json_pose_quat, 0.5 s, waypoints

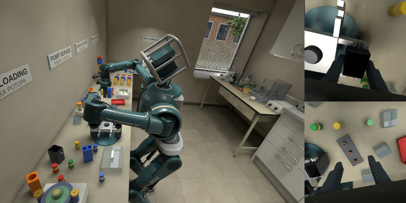R 406 -295 210, 0 0 -100, 2 -100 0, 53. L 437 -51 106, 0 -1 -100, 100 2 0, 46. Base. Camera 218 766 762, -16 -87 -48, -98 10 14
{"right": {"position": [0.406, -0.295, 0.210], "rotation": [0.002, -1.000, -0.008, 0.000], "gripper": 0.053}, "left": {"position": [0.437, -0.051, 0.106], "rotation": [0.002, 0.700, 0.714, -0.002], "gripper": 0.046}, "base": [0.000, 0.000, 0.000]}

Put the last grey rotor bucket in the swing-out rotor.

{"right": {"position": [0.407, -0.295, 0.210]}, "left": {"position": [0.438, -0.051, 0.106], "gripper": 0.061}}
